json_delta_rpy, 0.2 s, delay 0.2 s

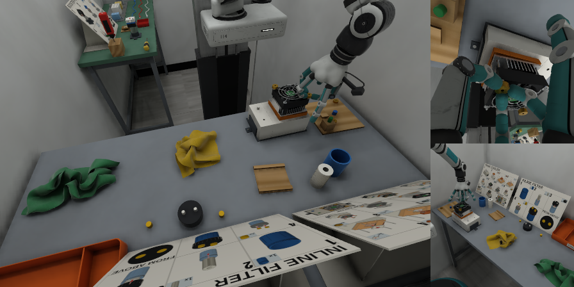R 500 159 150, -20 -21 -96, -51 -81 28, 14, tips 0 -14 130, 89 -29 145, 9 13 133, -10 13 132, -100 -33 140. Base. Camera 979 -234 578, -64 9 -76, 20 98 -6

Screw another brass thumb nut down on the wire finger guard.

{"arm": {"rotation": {"roll": 1.9, "pitch": 1.7, "yaw": 9.2}, "grip": 0.10, "thumb": {"thumb_x": 0.0, "thumb_y": -1.5, "thumb_z": 0.5}, "middle": {"middle_x": 2.8, "middle_y": 2.2, "middle_z": 1.3}, "ring": {"ring_x": -1.0, "ring_y": 2.0, "ring_z": 0.9}}}
